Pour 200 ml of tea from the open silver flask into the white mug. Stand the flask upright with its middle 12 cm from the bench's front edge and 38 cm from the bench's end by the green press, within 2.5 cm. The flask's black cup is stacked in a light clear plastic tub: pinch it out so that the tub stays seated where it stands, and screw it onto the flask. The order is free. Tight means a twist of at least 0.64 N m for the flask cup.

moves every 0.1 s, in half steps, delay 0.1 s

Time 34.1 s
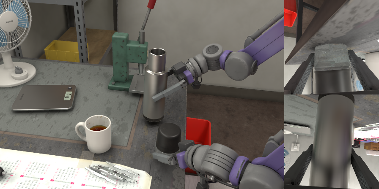C534 R510632448414542472531501405074e612537413 L523658409459557571413500450074e587545328

R501522498
hold
hold
hold
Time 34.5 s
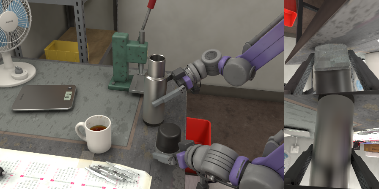C534 R510636448414542472531500405074e610540416 L523658409459557571413500450074e587545328

hold
hold
hold
hold
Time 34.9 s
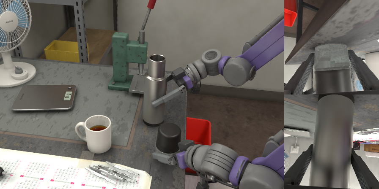C534 R510636448414543472531500405074e610540416 L523658409459557571413500450074e587545328

hold
hold
hold
hold
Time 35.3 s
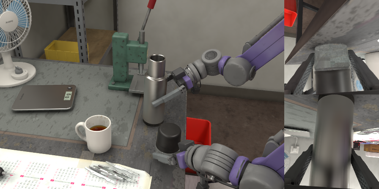C534 R510636448414543472531500405074e610540416 L523658409459557571413500450074e587545328

hold
hold
R500498500
R498480499
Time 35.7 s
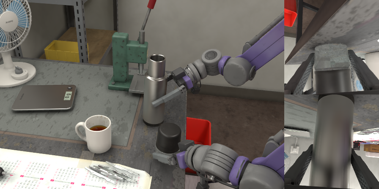C534 R510636448414543472531500405074e610540416 L523658409459557571413500450074e587545328

R494458500502500501500
R477448502515504500500
R457452505525506500500
R443472505533506501500
